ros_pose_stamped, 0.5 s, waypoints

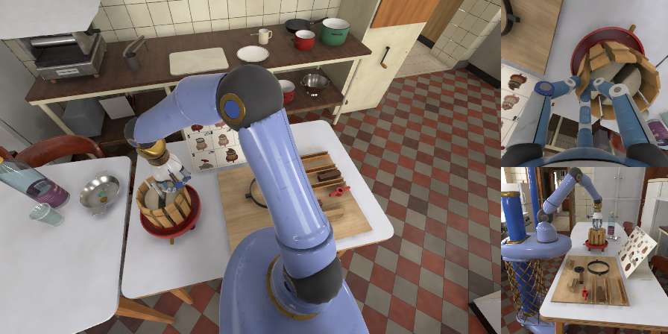R 425 291 219, 1 -6 -100, 5 100 -6, 4, tips 0 -14 147, 5 5 145, -6 5 144. Base. Head -13 54. Camera 11 135 833, 57 -13 -81, -22 -97 0
pose: {position: {x: 0.4246, y: 0.2911, z: 0.2185}, orientation: {x: 0.026, y: 0.999, z: -0.030, w: 0.005}}
gripper: {position: 0.0041}
thumb: {thumb_x: 0.0000, thumb_y: -0.0145, thumb_z: 0.1466}
index: {index_x: 0.0055, index_y: 0.0053, index_z: 0.1448}
middle: {middle_x: -0.0060, middle_y: 0.0053, middle_z: 0.1445}
base: {forward: 0.0000, left: 0.0000, turn_left: 0.000}
head: {pan: -0.225, tilt: 0.948}

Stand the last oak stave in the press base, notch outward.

pose: {position: {x: 0.4240, y: 0.2920, z: 0.2096}, orientation: {x: 0.027, y: 0.999, z: -0.031, w: 0.006}}
gripper: {position: 0.0000}
thumb: {thumb_x: 0.0000, thumb_y: 0.0000, thumb_z: 0.1391}
index: {index_x: -0.0074, index_y: -0.0039, index_z: 0.1349}
middle: {middle_x: 0.0067, middle_y: -0.0040, middle_z: 0.1357}
base: {forward: 0.0000, left: -0.0002, turn_left: 0.000}
